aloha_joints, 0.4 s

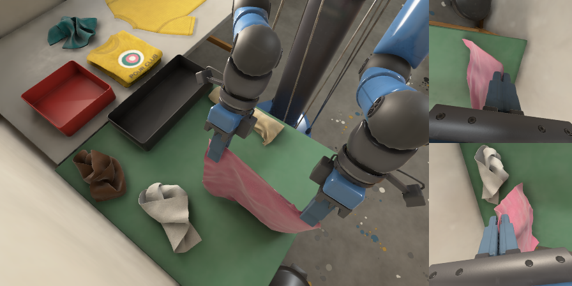R joints -31 23 97 -13 -97 -63, 578 29 1033, 44 1 -90, -90 0 -44, 6. L joints 4 14 113 2 -100 -93, 578 246 1043, 44 0 -90, 90 1 44, 3. Torso joints 763. Base. Camera 763 158 1503, -38 -28 -88, -60 80 1
[0.077, 0.243, 1.967, 0.039, -1.753, -1.626, 0.03, -0.547, 0.395, 1.701, -0.228, -1.693, -1.101, 0.07, 0.763, 0.000, 0.000, 0.000]

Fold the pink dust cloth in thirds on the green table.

[0.087, 0.116, 2.089, 0.043, -1.750, -1.634, 0.04, -0.601, 0.287, 1.818, -0.250, -1.713, -1.057, 0.06, 0.763, 0.000, 0.000, 0.000]
